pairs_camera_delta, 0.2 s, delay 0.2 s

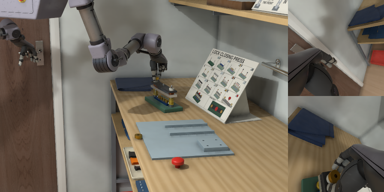R 60 -97 2069, 0 97 25, 31 -24 92, 33, tips 15 23 124, 23 71 125, 5 71 125, -11 40 65, -27 38 59. L -624 -183 2169, -1 96 27, -48 23 -85, 96, tips 15 12 123, 26 -105 124, 5 -106 125, -16 -106 122, -40 -102 103. Base. Camera 589, 1 -96 -27

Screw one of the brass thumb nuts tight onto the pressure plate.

R: position x=+1 y=+0 z=-1 rotation rx=+0.3 ry=-49.4 rz=-12.8 grip=+1 thumb thumb_x=+0 thumb_y=+1 thumb_z=+0 index index_x=+0 index_y=+0 index_z=+0 middle middle_x=+0 middle_y=-1 middle_z=-1 ring ring_x=+0 ring_y=+0 ring_z=+1 little little_x=+0 little_y=+0 little_z=+0 | L: position x=+0 y=+0 z=+0 rotation rx=+0.1 ry=+0.0 rz=+0.1 thumb thumb_x=+0 thumb_y=+0 thumb_z=+0 | base forward=+0 left=+0 turn_left=+0.0
